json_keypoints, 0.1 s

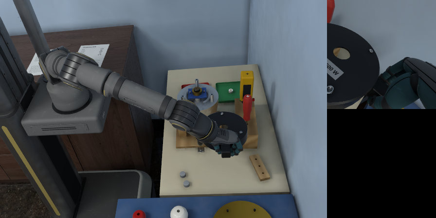R 597 -274 176, 0 12 -99, 100 1 0, 20, tips 13 21 104, 17 54 105, 4 54 105. Base. Camera 550 -928 952, -13 73 -67, 99 6 -13
{"arm": {"points": [596.9, -288.1, 295.2, 576.3, -273.9, 176.1, 616.8, -273.4, 176.1], "thumb": [13.1, 21.1, 104.4], "index": [17.2, 54.0, 105.5], "middle": [3.8, 54.3, 104.9]}, "base": [0.0, 0.0, 0.000]}

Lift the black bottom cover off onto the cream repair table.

{"arm": {"points": [597.7, -291.3, 236.4, 585.0, -277.2, 117.2, 610.5, -277.0, 117.2], "thumb": [15.0, 41.4, 98.0], "index": [16.7, 39.1, 100.3], "middle": [4.2, 46.8, 102.0]}}
